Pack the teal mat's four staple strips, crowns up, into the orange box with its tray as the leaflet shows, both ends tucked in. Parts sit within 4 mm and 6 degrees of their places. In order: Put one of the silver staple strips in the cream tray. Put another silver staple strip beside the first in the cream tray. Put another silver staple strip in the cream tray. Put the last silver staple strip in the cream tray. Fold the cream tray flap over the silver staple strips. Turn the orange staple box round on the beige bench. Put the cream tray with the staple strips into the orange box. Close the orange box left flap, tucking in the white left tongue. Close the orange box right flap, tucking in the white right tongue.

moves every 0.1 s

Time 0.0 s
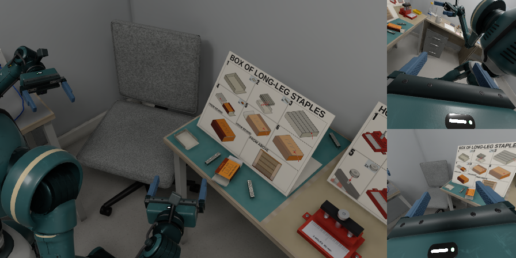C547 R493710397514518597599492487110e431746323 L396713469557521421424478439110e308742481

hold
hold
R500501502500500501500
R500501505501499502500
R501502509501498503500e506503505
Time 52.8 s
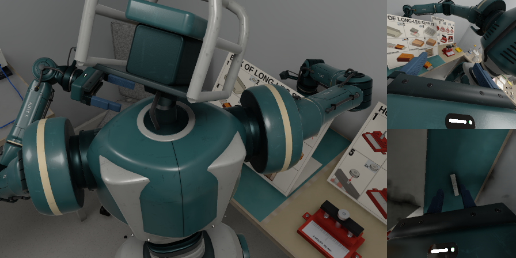C547 R591761506490599503534501594040e602671438 L458679441596521480485478404110e386707391

hold
hold
R500505502501500500491
R501511504501500500485
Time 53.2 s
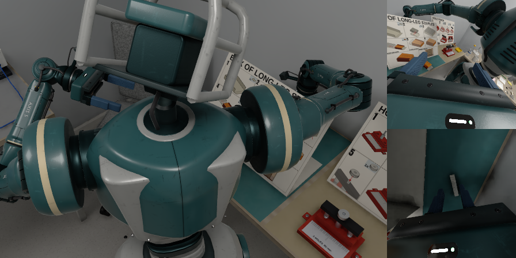C547 R591762507490599504534500594032e602672438 L458679441596521480485478404110e386707391

R501516505
R500517504500500500495
R500516503
R500513502
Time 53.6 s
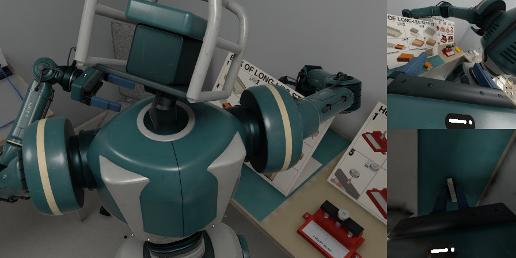C547 R591769508490599504534500594023e598676440 L458679441596521480485478404110e386707391

R500508500
hold
hold
hold
R500500500500500499484
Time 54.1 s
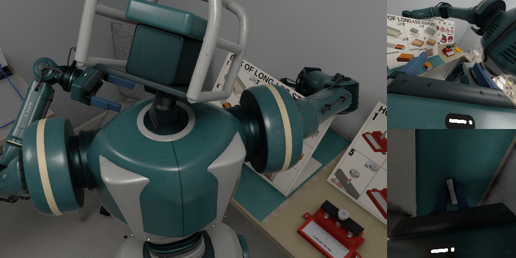C547 R591771508490599504534500594023e597677441 L458679441596521480485478404110e386707391

hold
hold
hold
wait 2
R500497500
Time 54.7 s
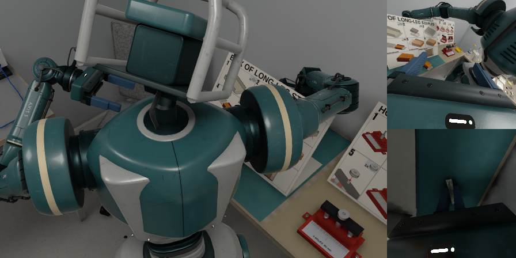C547 R591771508491599504534499594012e597677441 L458679441596521480485478404110e386707391

R500492500
R500488499
R499485498
R498484497
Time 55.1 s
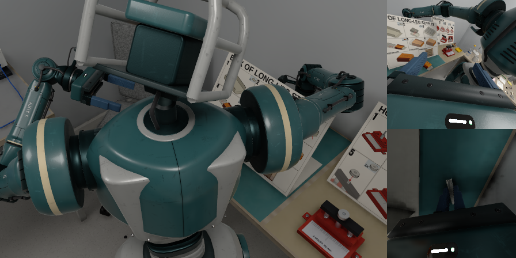C547 R591766508491599504534499594012e599674439 L458679441596521480485478404110e386707391

R498484497
R498489498
hold
R500499500
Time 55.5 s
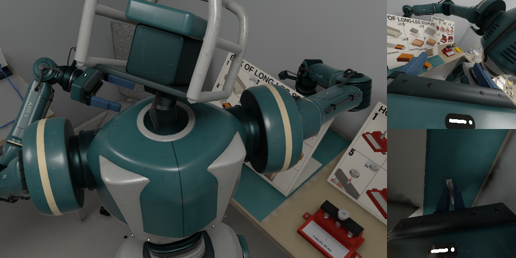C547 R590761507491600504534499594012e602672438 L458679441596521480485478404110e386707391

hold
hold
R500488500500500501500
R499474499
R498462498
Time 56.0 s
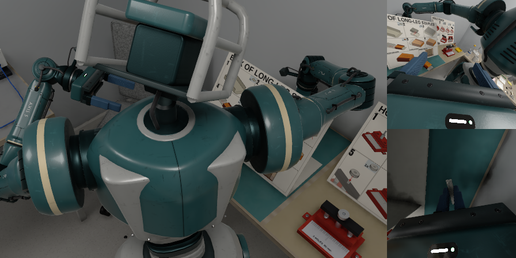C547 R590756507490599504534499594012e604669436 L458679441596521480485478404110e386707391

R497457498500501501500
R496454498
R496453498500501501500
R496451498500501501500
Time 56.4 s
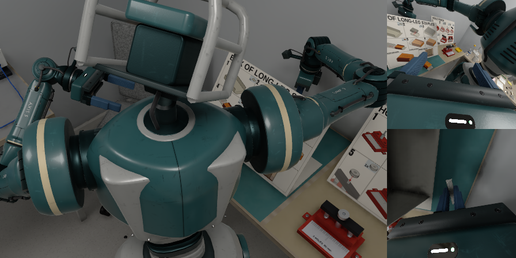C547 R589739506489599505535499594012e609662431 L458679441596521480485478404110e386707391

R495451498500502501500
R495450499500502501500
R494448499500503501500e504486496
R492449498499503501500e502485499
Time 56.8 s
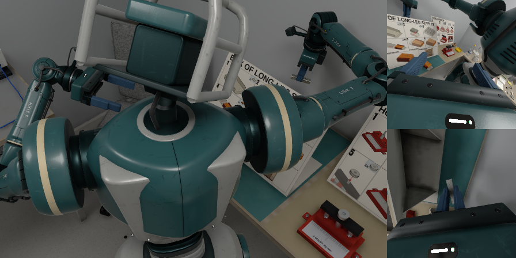C547 R587717505488599506538499593012e611656428 L458679441596521480485478404110e386707391

R488451497500503501500e500489500
R479457495500505502500
R468464491501506503500
R458477489501506503500
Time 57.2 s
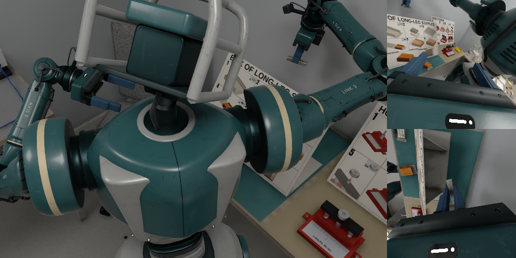C547 R578695503486599508545499589012e611652428 L459679441596521480485478404110e386707391

R452488487502506503500
R449496486502507504500
R449499485502507504500
R449503485501507503500
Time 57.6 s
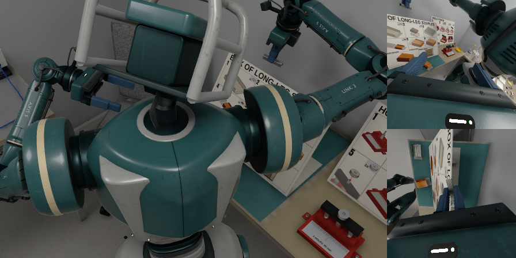C547 R560692497483598512553499585012e611652430 L458679441596521480485478404110e386707391

R449507485501506503500
R451512486501506503500
R453516486501507502500e488502517
R456523486500507501500e485503519
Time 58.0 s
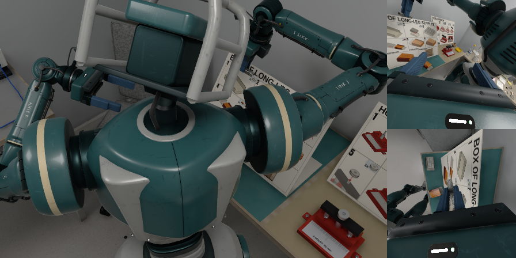C547 R536697489481597515562500578012e606654436 L459679441596521480485478404110e386707391

R459528486500506500500
R463533487499505499500
R467536488498505499500
R469540488498505499500
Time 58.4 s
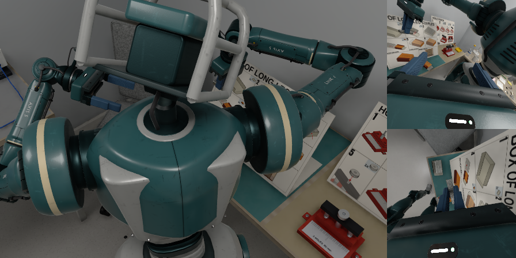C547 R519710484484597515568500573012e598658445 L458679441596521480485478404110e386707391

R471542488498505498500
R472543488498505498500
R472543489498504498500
R472543489498504498500e471520515
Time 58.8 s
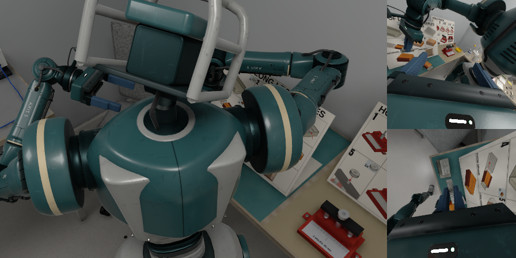C547 R507729478487598513573500568012e587667452 L458679441596521480485478404110e386707391

R473542489498505498500e470519513
R477542491498504498500
R481542494499503498500
R487542497499502498500
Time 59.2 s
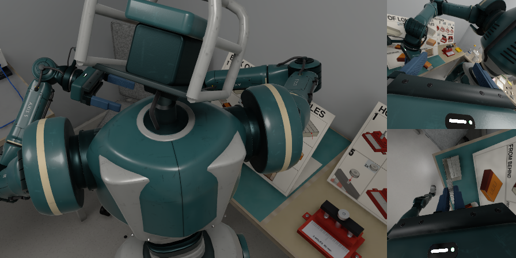C547 R497747474491599511577500563012e574676457 L458679441596521480485478404110e386707391

R492539500498501499500
R496533502498500499500
R498525502
R500514501
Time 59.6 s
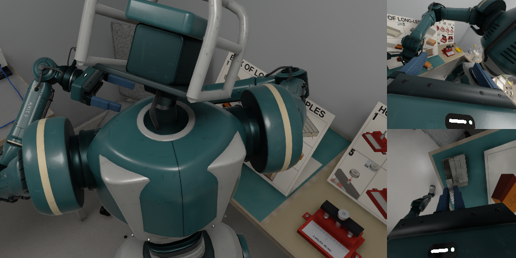C547 R494762475494599508578500563012e568683456 L458679441596521480485478404110e386707391

hold
R500500500
hold
hold
R494501508
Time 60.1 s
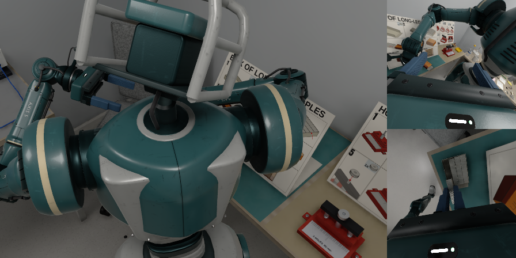C547 R494763475493599509578500563012e568684456 L458679441596521480485478404110e386707391

R489503516
R488505517
R490507513500499500500
R494505507
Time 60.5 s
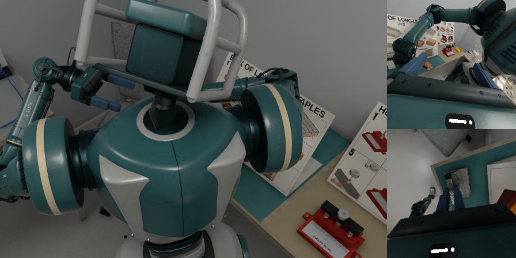C547 R489765481494599508577500563012e562685457 L458679441596521480485478404110e386707391

hold
hold
hold
R500501500
R500503500
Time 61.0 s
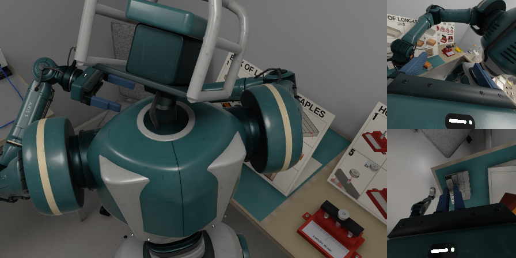C547 R489766482493599508577500563012e561685457 L458679441596521480485478404110e386707391

R500504500
R500504501
R499504502
R498503502
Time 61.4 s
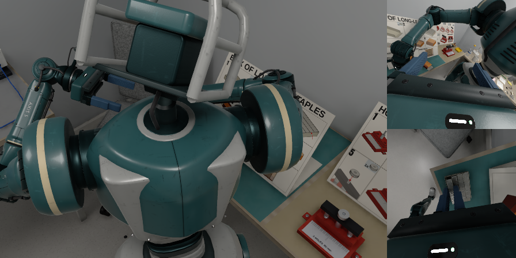C547 R489768482493599508577500563012e560686457 L458679441596521480485478404110e386707391

R498502501
R499501501
hold
hold
hold
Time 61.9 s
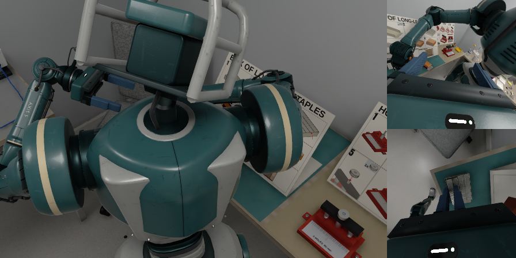C547 R488768482493599508577500563012e559686457 L458679441596521480485478404110e386707391

R500500500500500500510
R500500500500500500504
hold
hold
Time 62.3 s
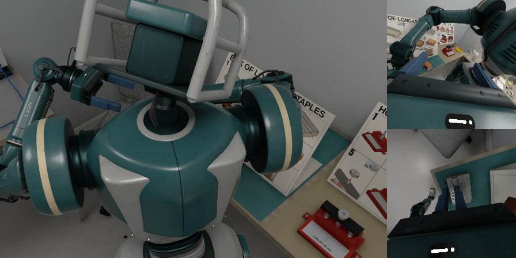C547 R488768482493599508577500563016e559686457 L458679441596521480485478404110e386707391

hold
hold
R500488500500500500505
R500475500501501500513
R501463501504501502500
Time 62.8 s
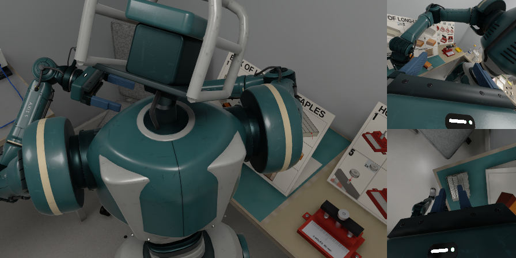C547 R488763482493599509578500563029e561684458 L458679441596521480485478404110e386707391

R502457501506502504509e520480503
R502452503510503506500e523478502
R503452503512504508508e525481498
R504452503513504508500e525483496
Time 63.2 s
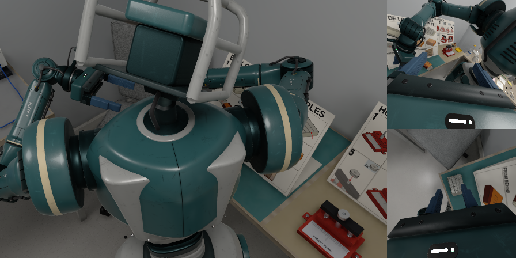C547 R490740483484595525581498559045e571676458 L458678441596521480485478404110e386707391

R504451503513504508508e523483495
R503452503513504508500e520485495
R503451504513505509508e520486494
R504452503513505509500e517487494
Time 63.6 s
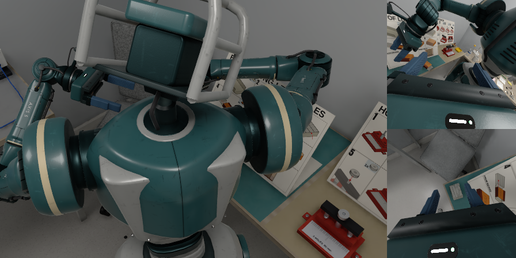C547 R491719485474586545585498553061e580669456 L458679441596521480485478404110e386707391

R504450503514504508508e516487494
R504450503514504508500e512486495
R504452503513504508505
R504459503511504507500
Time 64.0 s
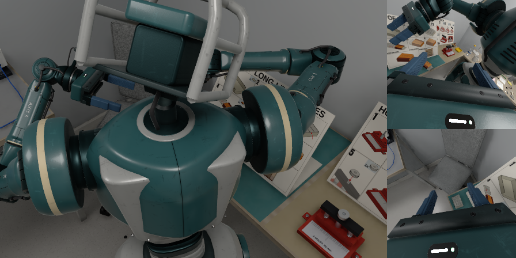C547 R493700486468573561588499548074e586663454 L458679441596521480485478404110e386707391

R503467502508503505500
R502477501506502504500
R501486501504501503500
R501494500
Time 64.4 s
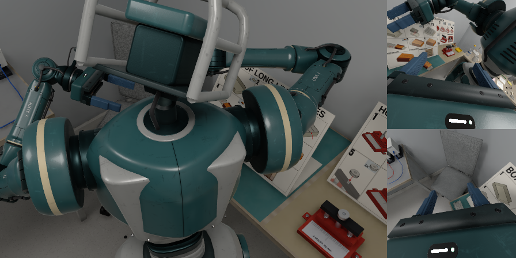C547 R494690486466565568589500545074e588661453 L458679441596521480485478404110e386707391

R500498500501500500503
R500500500
hold
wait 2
B499501498
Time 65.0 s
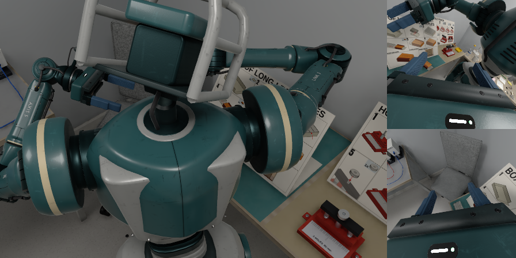C547 R494689486466564569589500545077e588661453 L458679441596521480485478404110e386707391

B498503491
R500500500 B496507480
B493511468
B490516458
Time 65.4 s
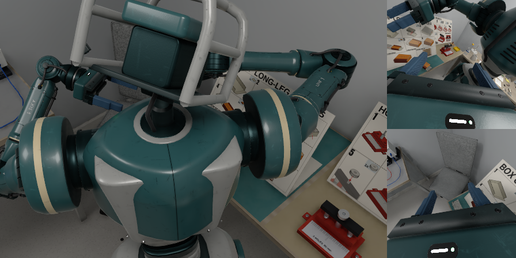C547 R499689484470564571592500540077e591661445 L461679441595521475480478405110e385707394

B488519450
B487522441
B486524434
B485527429
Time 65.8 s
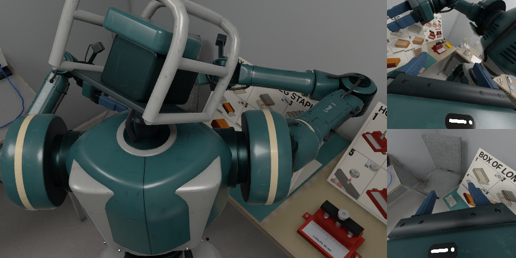C547 R509689475480564574597500526077e595661419 L466679438590521461466478409110e384707405

B484528425
B484530421
B483530420
B483530421
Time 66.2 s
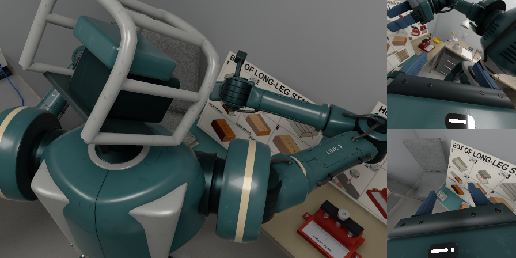C547 R524689459497564577600500504077e595661385 L473679433579521442446478419110e386707419

B484529422
B485528427
B485526431
B486524436
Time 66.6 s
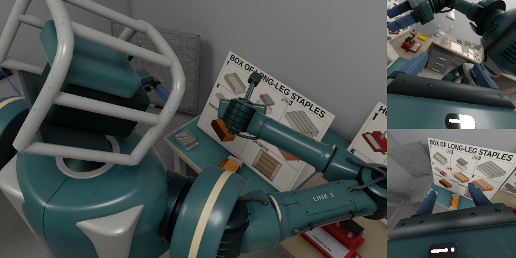C547 R535689438517564575598500478077e586661352 L479679426561521424427478435110e390707433

B488521443
B490518452
B492514462
B494510472
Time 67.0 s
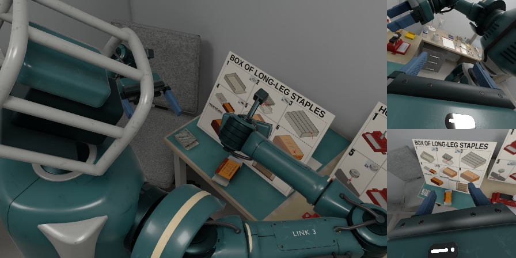C547 R538689425528564572593500464077e577661332 L481679421549521416418478447110e395707441

B496506482
hold
hold
hold
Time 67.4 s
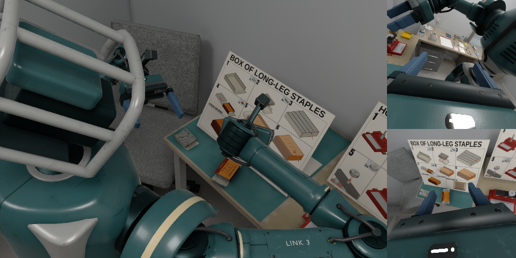C547 R539689422530564571592500461077e574661328 L482679420547521414417478449110e396707442

R500501500 L500501500 B500500499
R500504500e500504500 L500504500e500504500
R500509500e500510500 L500509500e500510500
R500514500e500515500 L500514500e500515500
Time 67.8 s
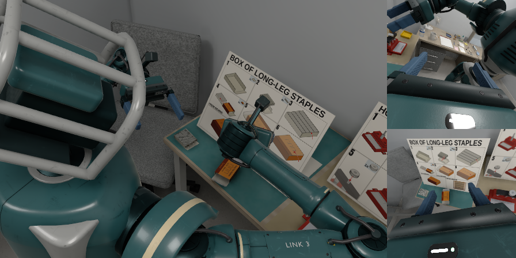C547 R539691421530564571592500461077e574663328 L482681420547521414417478449110e397709442

R500518500e500518500 L500518500e500518500
R500523500e500521500 L500522500e499521499
R500527500e500524499 L500526500e498522498
R500524500e500522499 L500524500e499521499
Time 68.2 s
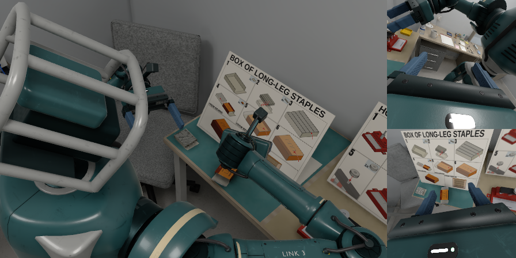C547 R539701422530564571592500461077e574672328 L482690420547521414417478449110e396718442

R500521500e500520500 L500521500e500521500
R500520500e500520500 L500521500e500521500
R500520500e500521500 L500520500e500520500
R500520500e500521500 L500520500e500520500
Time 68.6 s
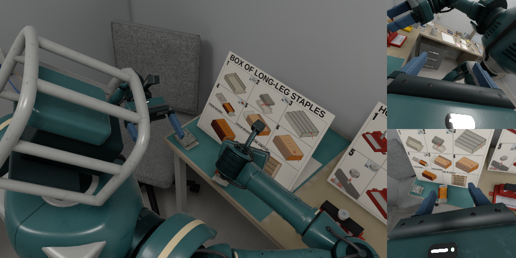C547 R539710421530564571592500461077e574681328 L482699420547521414417478449110e396727442

R500519500e500520500 L500519500e500520501
R500521500e500520500 L500521500e500521500
R500520500e500520500 L500520500e500520500
R500521500e500521500 L500521500e500521500
